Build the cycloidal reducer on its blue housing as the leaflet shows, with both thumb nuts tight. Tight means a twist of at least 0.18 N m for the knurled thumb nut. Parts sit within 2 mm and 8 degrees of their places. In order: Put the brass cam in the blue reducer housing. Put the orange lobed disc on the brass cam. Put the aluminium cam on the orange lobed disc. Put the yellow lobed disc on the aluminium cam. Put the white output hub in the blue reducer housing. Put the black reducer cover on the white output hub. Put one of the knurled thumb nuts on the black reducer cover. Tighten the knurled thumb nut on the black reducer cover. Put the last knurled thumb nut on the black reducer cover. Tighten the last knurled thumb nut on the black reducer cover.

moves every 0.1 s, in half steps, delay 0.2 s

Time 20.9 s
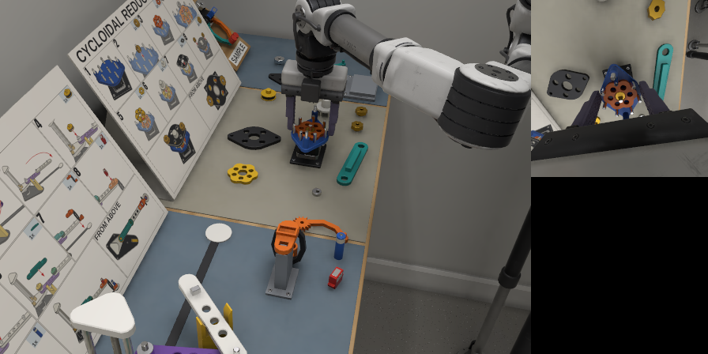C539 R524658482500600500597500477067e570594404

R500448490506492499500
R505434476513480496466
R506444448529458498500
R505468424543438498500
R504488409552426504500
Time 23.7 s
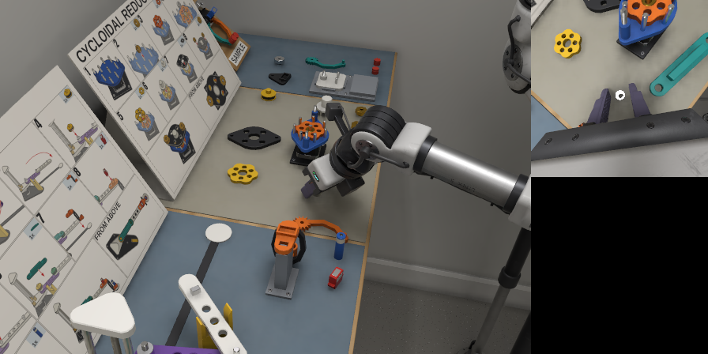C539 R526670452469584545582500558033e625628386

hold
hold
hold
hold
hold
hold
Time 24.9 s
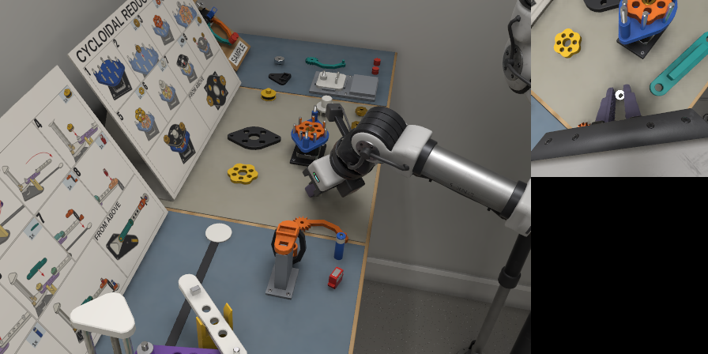C539 R526670451469584545582500558015e625636387

R498456498500484500500
R496434499500466500500
R491414502500442500500
R488404508498424500500
R484408517500414500500
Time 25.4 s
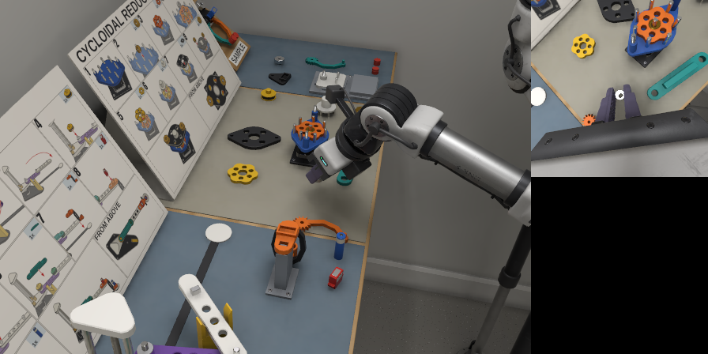C539 R525657451459584536566500575015e625629386

R484420529500412500500
R483440542500414500500e399382514
R487462555500416500500e363404532
R491482567500418500500e343408552
R501502578500418500500e331402582
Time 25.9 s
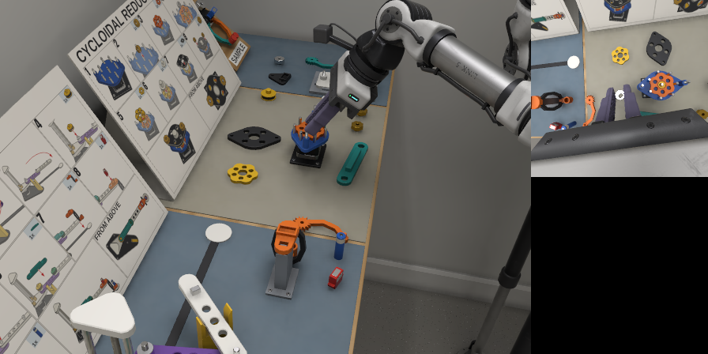C539 R521638463446584494489500599015e604600388

R509520579500420502500e336414604
R512542564500434502500
R508554540500454500500
R507548518500476498500
R503532505
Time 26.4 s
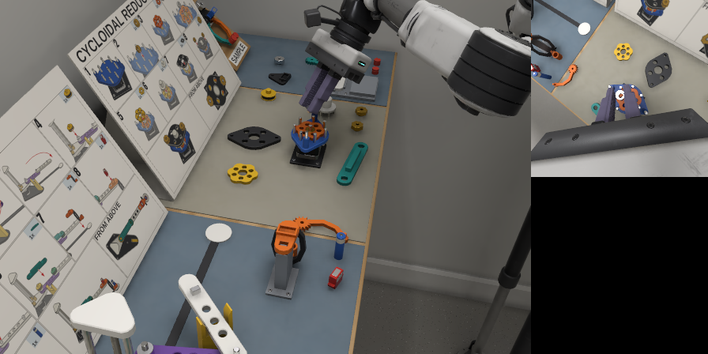C539 R522647478457583466438500579015e568584410

R502514500502500500500
hold
hold
hold
hold
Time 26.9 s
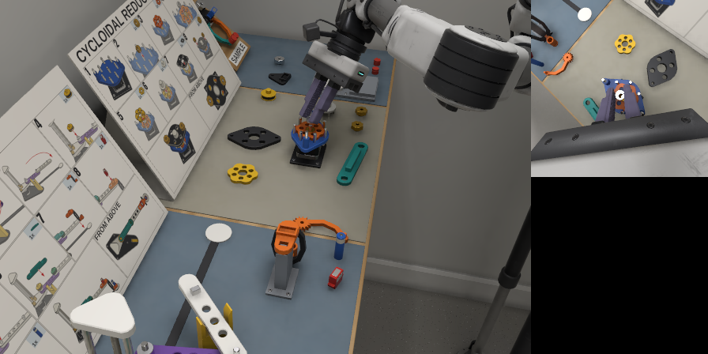C539 R523649478457584466437500578015e566585411

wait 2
R500508502
R500514502
R500514502
R500510500
R500510500
R500512500
R500514500
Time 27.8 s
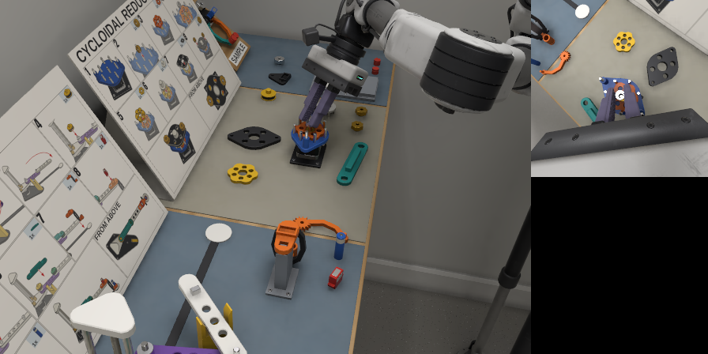C539 R523652478457584466437500578015e564587411

R500518500
R500514500
R500510500
hold
hold
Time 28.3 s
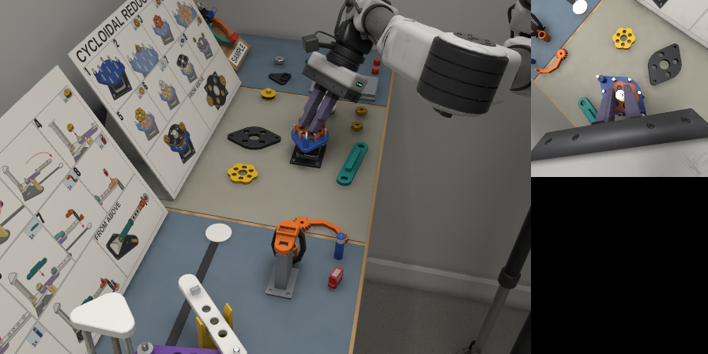C539 R523655478457583465437500578015e563588412

R500508500500500498510
R500508500500500498507
hold
hold
hold
hold
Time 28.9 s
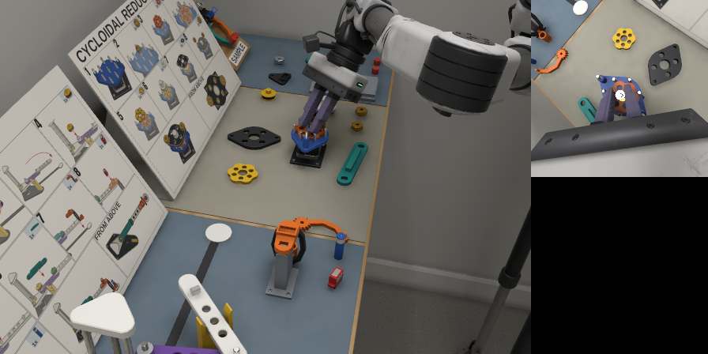C539 R523655479457583465437500578025e563588412

hold
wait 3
R500492498
R500476498
R498446500
R493428496500500498540
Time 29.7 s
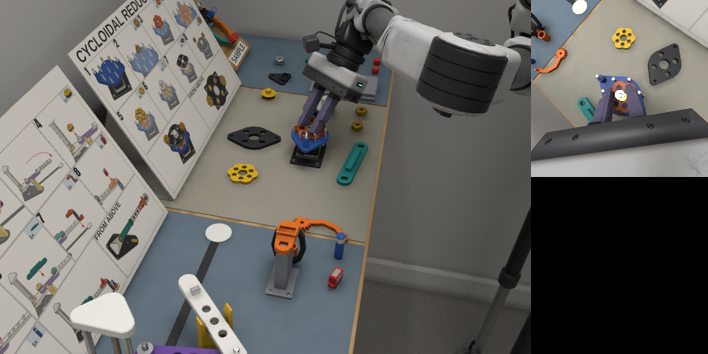C539 R523654479457583466437500578022e564587411

R463442480508506489540
R428474463517512477540
R406510451523520466540
R402536452527524458540
R407558453527524456533
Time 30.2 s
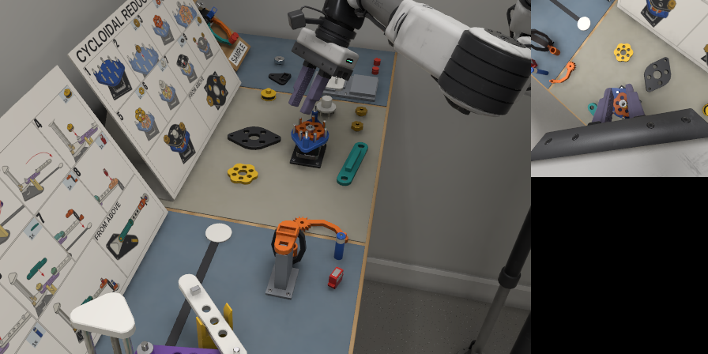C539 R513642473465590475442500581034e571590405

R419570457525524458500
R439576467519520467500
R461574480513514476500
R483558493507508487500
R494540499
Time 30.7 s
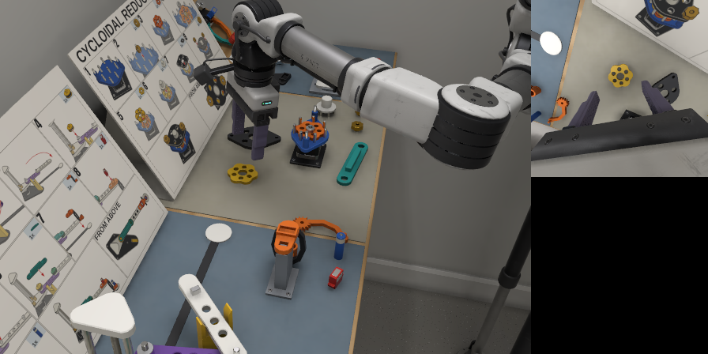C539 R493658462496600498459500591074e564607406

R500520502500502500500
hold
hold
hold
hold
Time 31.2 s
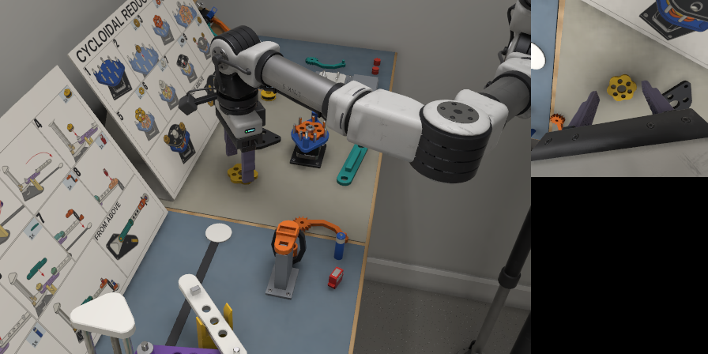C539 R491665462500600500461500592074e563609406

R500514502
R497526504
R497532504e493522505
R500526502
R502516500
R500504500
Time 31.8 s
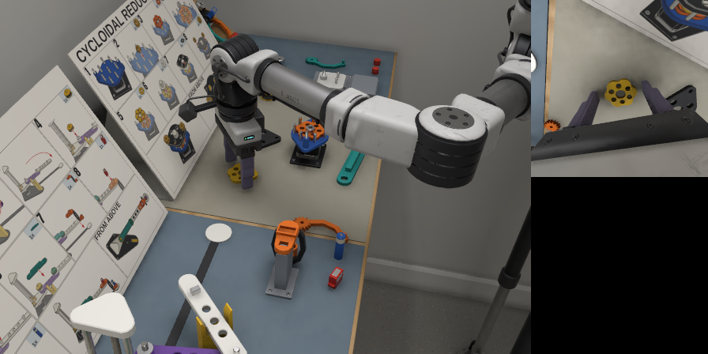C539 R491671462500600500461500592074e562613407

hold
R500502500500500500460
R500502500500500500460
R500502500500500500460
hold
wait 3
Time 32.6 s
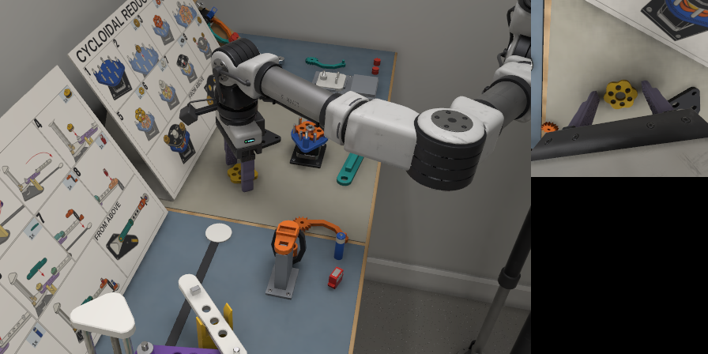C539 R491671462500600500461500592074e562613407

R500502500500500498460
R500502500500500498460
R500502500502500500490
R500502500502500500490
R500502500500500500490
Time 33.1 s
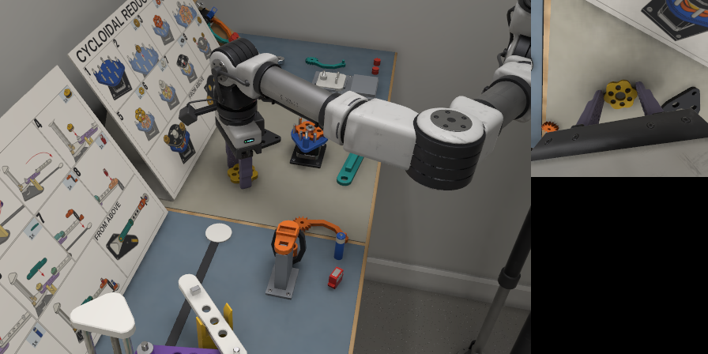C539 R491671462500600500461500592056e562613407

hold
hold
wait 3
R500486500500498500500
R502468500500496500500
R509440504500490500500
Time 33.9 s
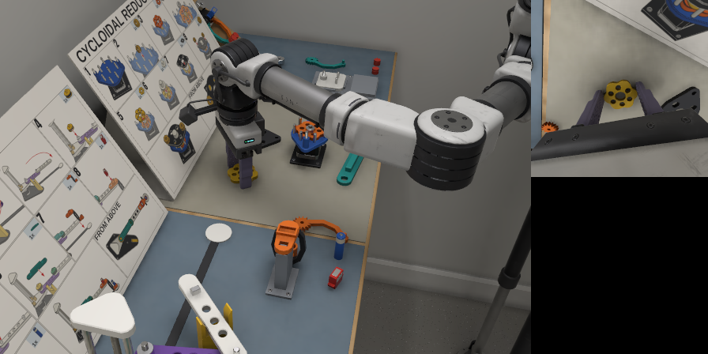C539 R491670462500600500461500592056e562613407

R522420511500482500500
R550410524500472500500
R578414536500466500500
R601432547498462500500
R608452550498462498500
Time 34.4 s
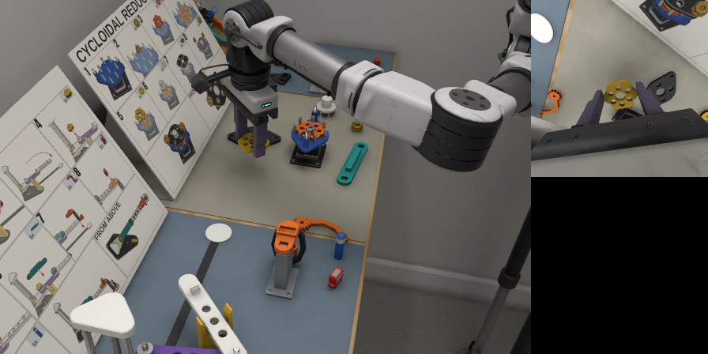C539 R501651467499600500444499583056e566602405

R600482549500468498500
R582506539500476498500
R548522524
R518528510500494498500e499516496
R504520503
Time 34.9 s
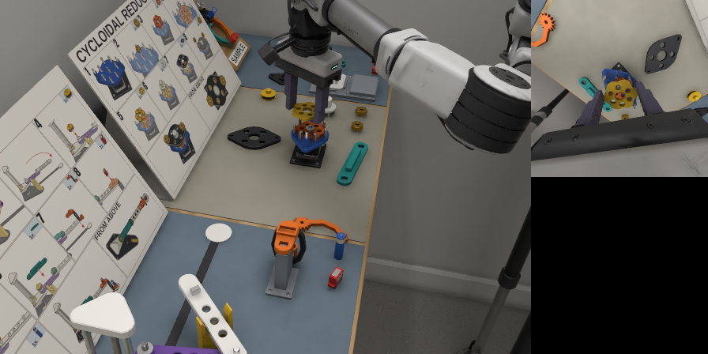C539 R523647478499600499426500567056e572595403

R500508500
hold
hold
hold
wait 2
R498508500
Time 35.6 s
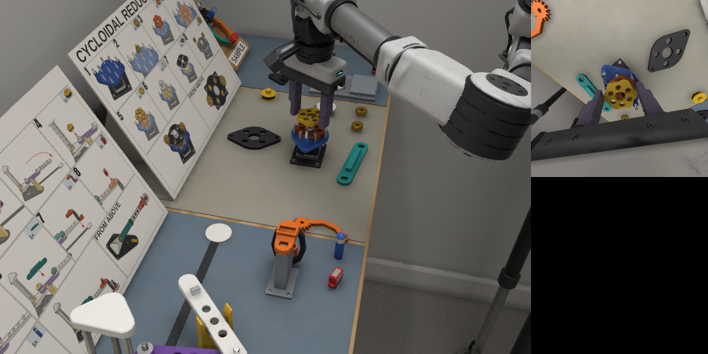C539 R523650478500600500425500566056e572597402

R498516502
R498516502
R500512500
R500510500
R500510500
R500512500
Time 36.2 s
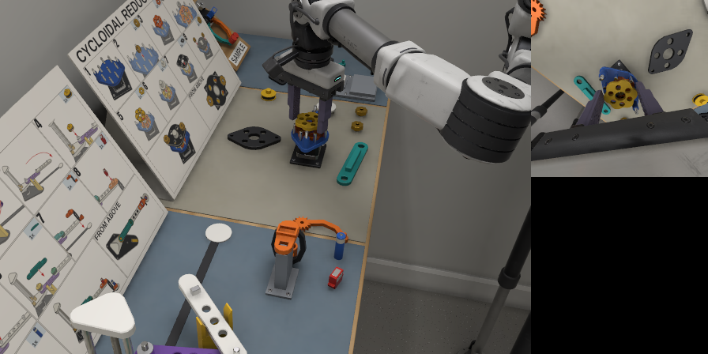C539 R523653478500600500425500566056e571598402

R500512500
R500518500
R500516500
R500510500
hold
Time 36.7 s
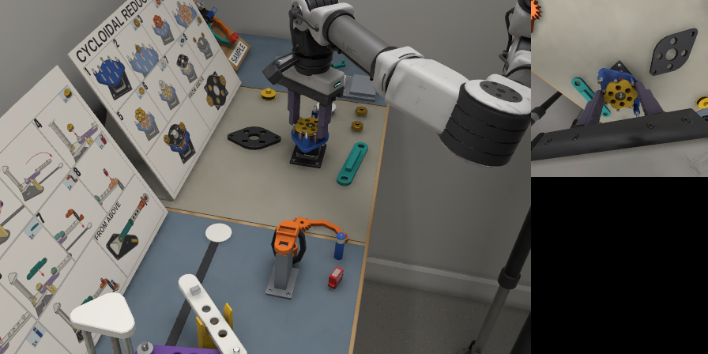C539 R523656478500600500425500566056e571600402

hold
R500502500500500500511
hold
hold
hold
hold
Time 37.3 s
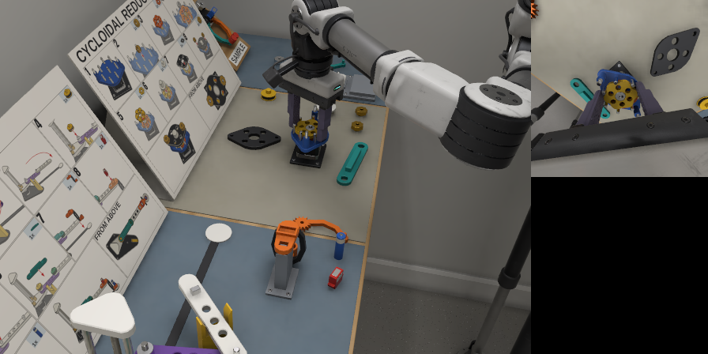C539 R523657478500600500425500566064e571600402

R500500500
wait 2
R500486500
R500472502
R504454511495506503500
R511446527490512510475
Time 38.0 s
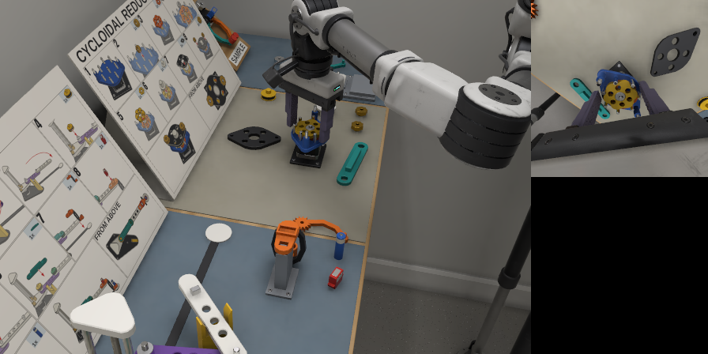C539 R523654478500600500425500566067e571599402

R521452559479522522500
R529468587471534533500
R532484606467542542500e425440597
R533494611470546547500e414468613
R532506613474542548500e415470628
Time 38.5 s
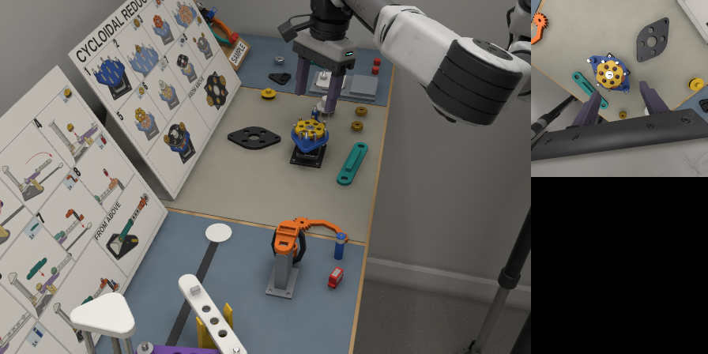C539 R528644495476596483443500582052e561584417

R530518604481538543500e424484634
R520540573488526528500e437520602
R511558537495514513500e456540558
R504554511
R502536502
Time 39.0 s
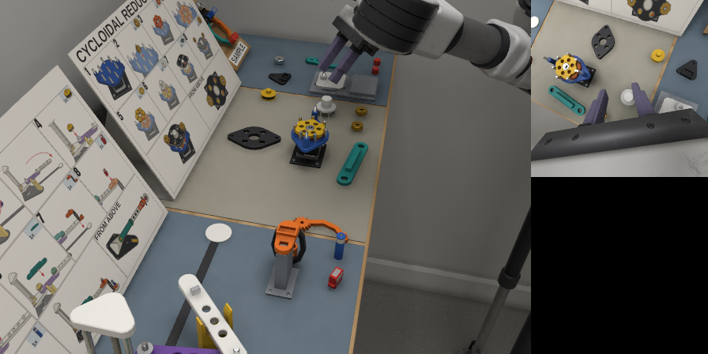C539 R534650517444581480467500594042e543584444

R500518500
R500508500500500500500
hold
hold
hold
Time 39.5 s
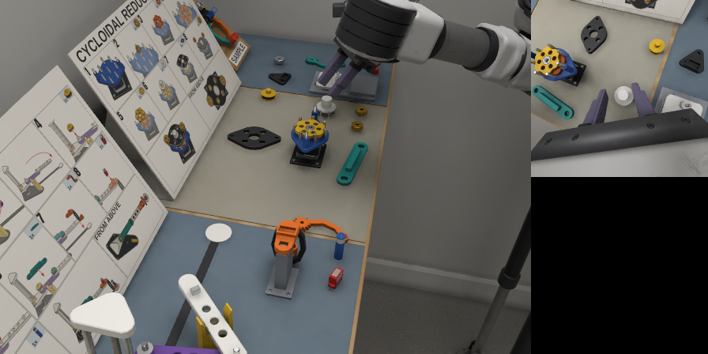C539 R534656517443580481468500595042e541586446

R502508502
R503520505500502500500
R501530504
R502532502
R500528502
R500520500
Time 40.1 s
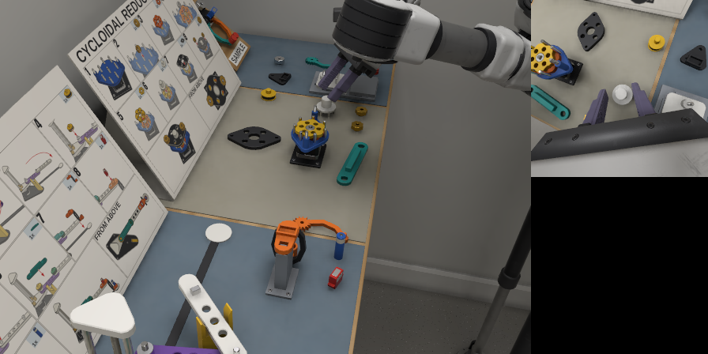C539 R535661518443580481469500595042e540589448

R500510500
hold
hold
R500500500500500500460
R500500500500500500460
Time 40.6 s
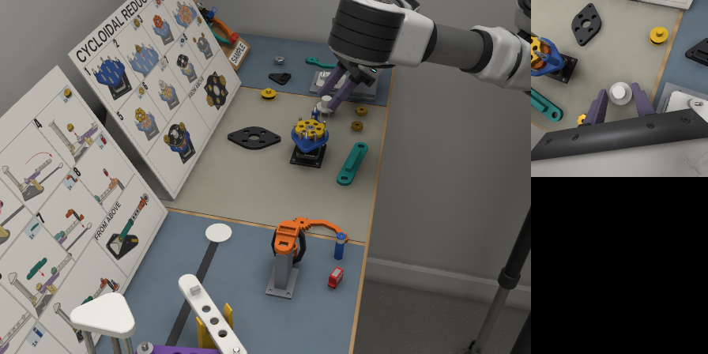C539 R535664518443580481469500595042e539590449

R500500500500500500460
hold
R500500500500500500464
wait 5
R500484500
R500464500
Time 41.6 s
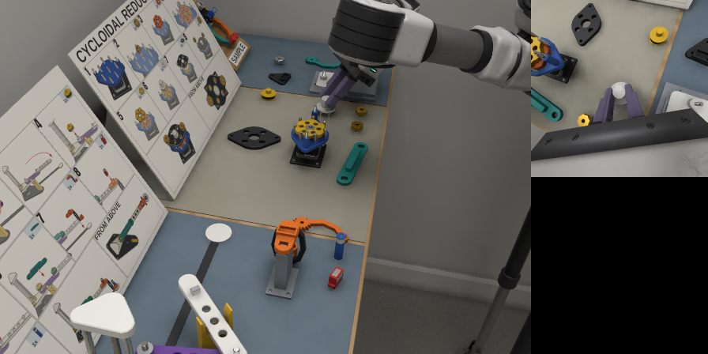C539 R535664518443580481469500595020e539590449

R498436498
R493414495500504500500
R462412474500526500500
R433426450500550500500
R426448430502568500500
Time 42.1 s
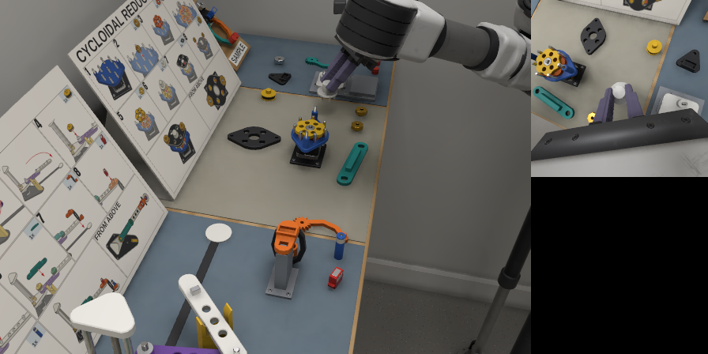C539 R532648517442580485476500597020e546583439

R438464424502576500500
R459476420502576502500e650572344
R485482413502572502500e664562376
R506488411500568502500e658566403
R517502416500560502500
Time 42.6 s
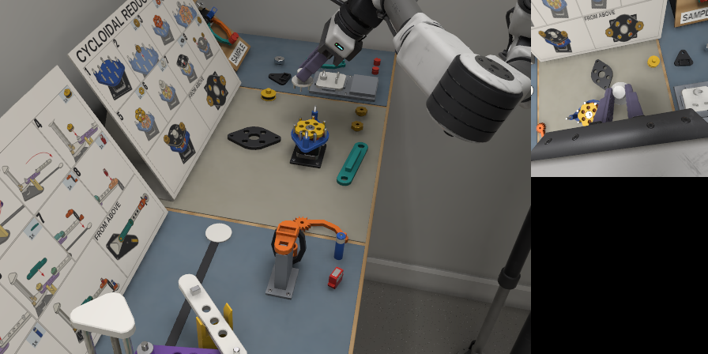C539 R519639496445580523538500593020e580597397

R524520423500548500500
R520532451500530500500
R508534479
R500524498
R500512500
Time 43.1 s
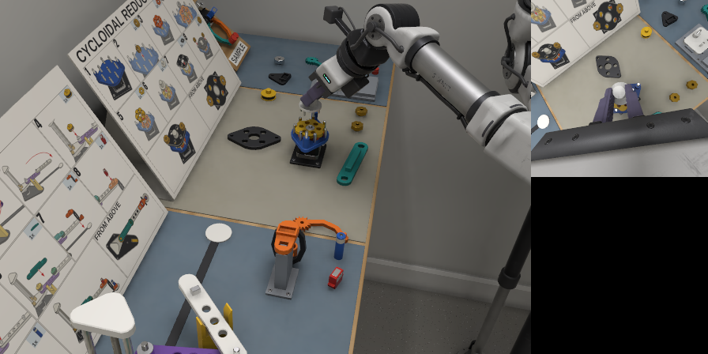C539 R523642481455579541567499574020e604615386

hold
hold
hold
hold
hold
R500508498500502500500
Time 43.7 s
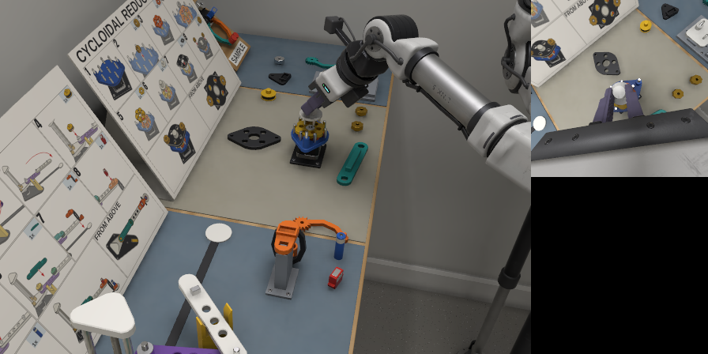C539 R523645481455580540567500574020e604615387

R500516498
R500516498
R500512498
R500510500
R500512500
R500510502
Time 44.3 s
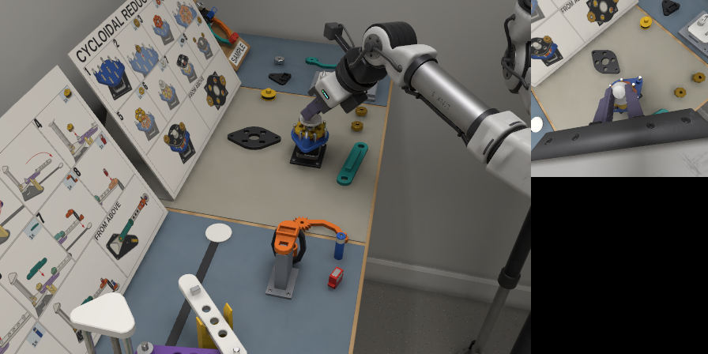C539 R523648480455580541568500574020e605618386

R500508502
R500506502
R500508500
R500508500
R500510500
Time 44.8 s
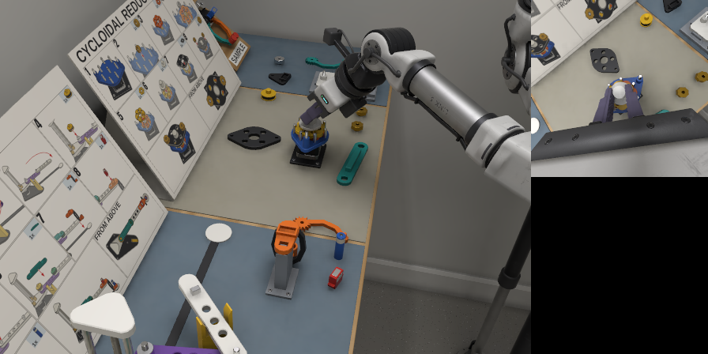C539 R523650480455580541568500574020e605619386

hold
R500504500
hold
hold
R500504502500500498511
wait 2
R500504500500500500500
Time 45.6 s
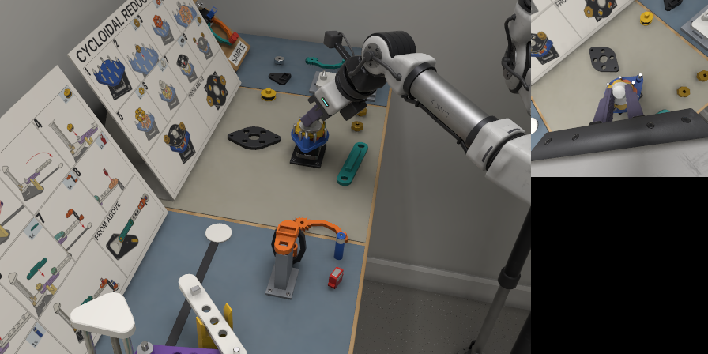C539 R524651480455580541568500574020e605619386

hold
hold
R500500500
hold
hold
